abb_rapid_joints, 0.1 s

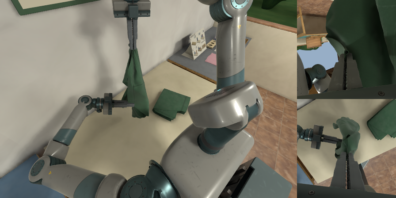R joints 152 10 -123 72 -29 99 73, 520 -51 668, 0 0 -100, -42 -91 0, 4. L joints 63 36 -67 97 145 -67 104, 493 -13 320, -50 -85 -17, 86 -51 0, 3. Torso joints 765. Base. Camera 58 263 955, 48 -45 -75, -64 -77 5
T_ROB_R: MoveAbsJ [152.4,9.9,-122.7,72.2,-28.5,98.6,73.1], vmax, fine, tool0;
T_ROB_R: g_MoveTo 3.6;
T_ROB_L: MoveAbsJ [63.4,35.6,-67.0,97.1,144.5,-67.2,103.9], vmax, fine, tool0;
T_ROB_L: g_MoveTo 3.2;
Set_torso [764.8];
Set_base [0.0,0.0,0.0];

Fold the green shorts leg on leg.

T_ROB_R: MoveAbsJ [152.7,10.4,-123.4,73.1,-28.4,98.1,74.7], vmax, fine, tool0;
T_ROB_R: g_MoveTo 0.0;
T_ROB_L: MoveAbsJ [66.0,38.5,-67.8,100.6,142.3,-64.9,108.0], vmax, fine, tool0;
T_ROB_L: g_MoveTo 0.0;
